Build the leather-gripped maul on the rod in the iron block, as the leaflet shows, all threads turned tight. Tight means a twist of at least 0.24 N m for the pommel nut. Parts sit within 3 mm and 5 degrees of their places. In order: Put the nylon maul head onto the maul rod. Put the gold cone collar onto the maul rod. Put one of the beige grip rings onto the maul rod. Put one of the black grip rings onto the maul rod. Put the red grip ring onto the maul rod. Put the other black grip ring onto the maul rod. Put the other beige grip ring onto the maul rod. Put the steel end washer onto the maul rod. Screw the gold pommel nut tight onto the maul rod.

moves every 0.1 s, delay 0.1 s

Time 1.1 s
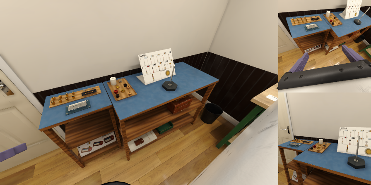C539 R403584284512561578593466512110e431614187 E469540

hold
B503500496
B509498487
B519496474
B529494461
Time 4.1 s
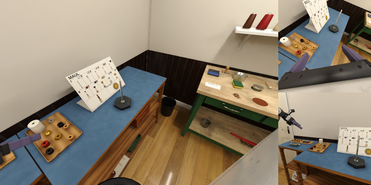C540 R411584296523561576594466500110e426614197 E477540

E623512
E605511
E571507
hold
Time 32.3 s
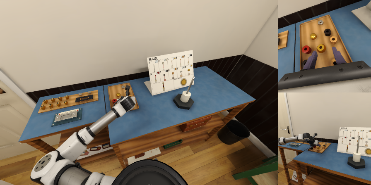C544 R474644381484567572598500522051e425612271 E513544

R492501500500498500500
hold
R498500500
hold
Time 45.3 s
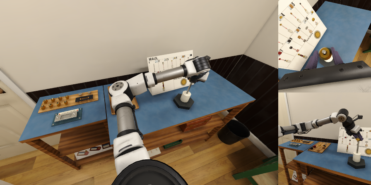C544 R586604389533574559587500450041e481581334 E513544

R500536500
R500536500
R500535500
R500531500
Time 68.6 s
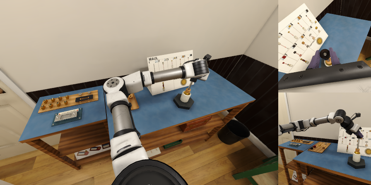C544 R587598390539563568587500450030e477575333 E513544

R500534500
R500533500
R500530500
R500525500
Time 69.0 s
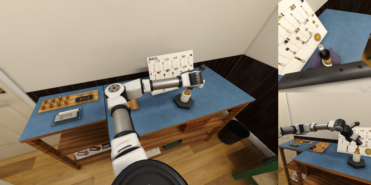C544 R587612390539563567587500450030e476583333 E513544

R500519501
R500513501
R500508500
R500504500
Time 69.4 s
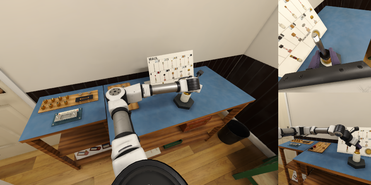C544 R587620390539563568587500450030e476588332 E513544

hold
hold
R500501501500499500515
hold
hold
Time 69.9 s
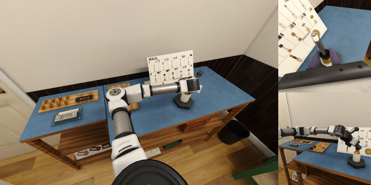C544 R587620390538563568587501451030e476589332 E513544

hold
hold
hold
hold
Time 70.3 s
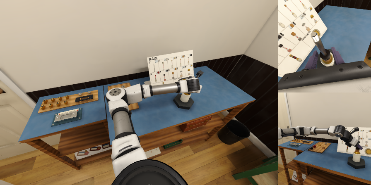C544 R587620390538563568587501451045e476589332 E513544

hold
R493498488
R484497476
R470499474500500500503
R458503480e460501481
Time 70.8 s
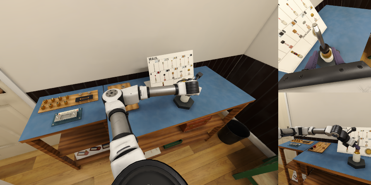C544 R582619384538563568587500451045e472589331 E513544

R449507490e452502474
R445510498500499500500e453503470
R444511502
R444511503499499501500
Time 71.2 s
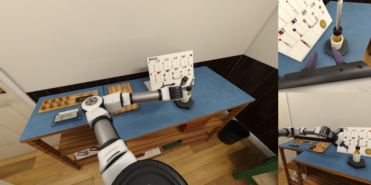C544 R561623380538562568588500452048e454591320 E513544

R444511503499499501500
R444511503499499500500e463500460
R444512503499499500500e466497459
R444511503e470494459
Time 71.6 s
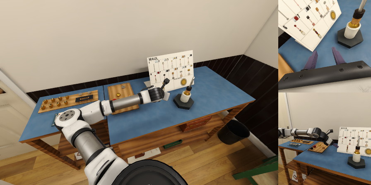C544 R537627381536563568588500453048e436592304 E513544

R445511503500499500500e473493459
R444511503500498500500e477492460
R444511503e480489462
R444511504499499501500
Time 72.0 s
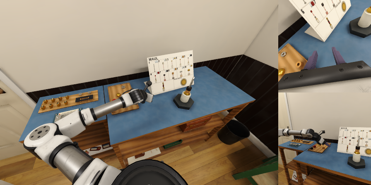C544 R514632382535563569589500454048e425590287 E513544

R445511503499499501500
R445511503e488483469
R445511503499499500500e491481474
R444511503e494477480
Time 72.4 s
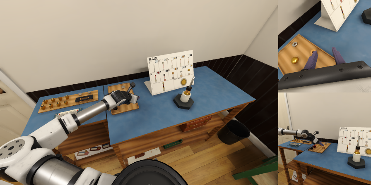C544 R490637383534564569590501455048e418584272 E513544

R446511503500499500500e495478483
R448510503500499500500e497482486
R453509502499499500500
R459508502499499500500
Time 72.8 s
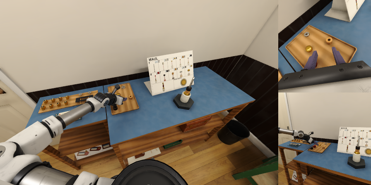C544 R467641384533565569590500457048e416575265 E513544

R469506502
R476505501
R484503501
R491502501
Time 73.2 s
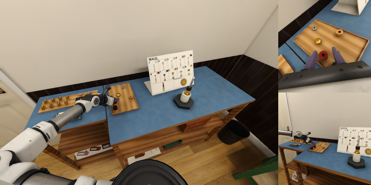C544 R454644385532565569591500458048e416579261 E513544

hold
R499500500
hold
R499500500
hold
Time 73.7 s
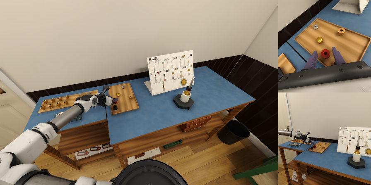C544 R453644385532565569591500458048e416580260 E513544

hold
hold
R502508505500499500500
R503516509
R503520508
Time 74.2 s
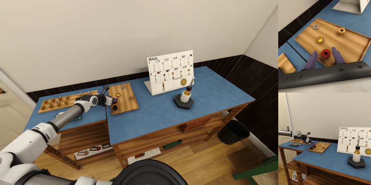C544 R453645386531565569591500458048e416580261 E513544

R501518504
R500513501
R500508500
R500504500500499500500
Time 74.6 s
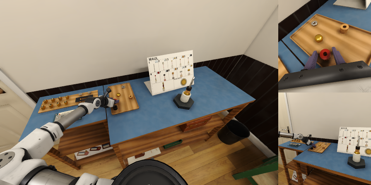C544 R454652388531565569591500458048e416585264 E513544

R500501500
hold
R499500500500500500460
R499500500500500500460
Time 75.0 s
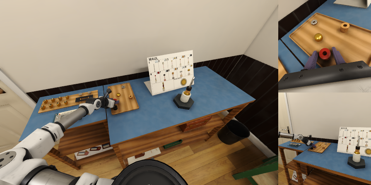C544 R454653388531565569591500459048e416585264 E513544

R500500500500500500460
hold
hold
R500500500500500500461
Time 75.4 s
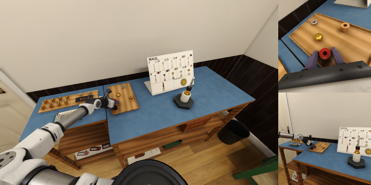C544 R454653388531565569591500459039e416585264 E513544

hold
hold
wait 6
R500487500
R502473500
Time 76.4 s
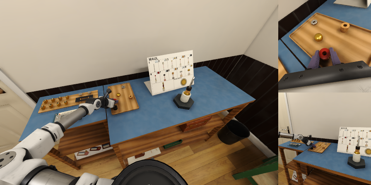C544 R454653388531565569591500459033e416585264 E513544

R513465499
R526467499500501500500
R539471501
R546475501500501500500
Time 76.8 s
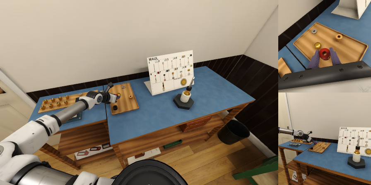C544 R461639388531565569591500459033e416575265 E513544

R550477500500502500500
R550477500
R550478500
R550477500500501500500
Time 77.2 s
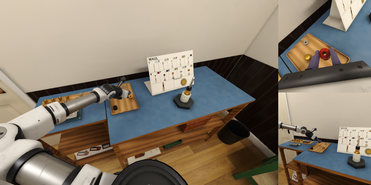C544 R482629388533565569590500457033e419565272 E513544

R550477500
R550477500500501500500
R550478500
R550478500500502500500
